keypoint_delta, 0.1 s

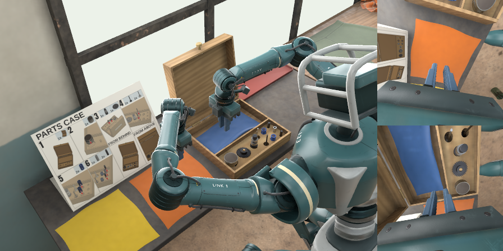R 83 973 1004, 1 100 0, 65 0 -76, 17. L -84 969 868, 0 100 0, 64 0 -77, 17. Base. Camera 1907, -3 69 72, 100 5 0

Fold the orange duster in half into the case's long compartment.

R500500500 L500500500 B498532501
